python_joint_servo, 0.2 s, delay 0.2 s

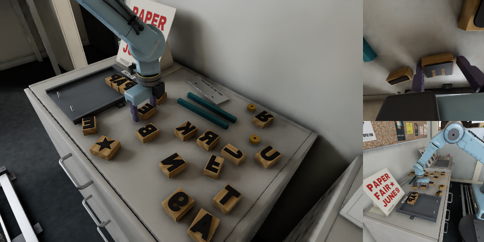R joints -17 50 -20 94 12 47 56, 618 44 16, 0 0 -100, -99 -13 0, 61. Torso joints 410. Base. Camera 305 -387 434, 53 52 -67, 71 -70 2
arm.servo_j([-0.300, 0.880, -0.342, 1.633, 0.201, 0.812, 0.984])
arm.gripper.move(0.061)
torso.move(0.410)
base.move(0.000, 0.000, 0.000)

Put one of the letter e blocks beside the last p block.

arm.servo_j([-0.299, 0.880, -0.342, 1.634, 0.202, 0.810, 0.984])
arm.gripper.move(0.043)
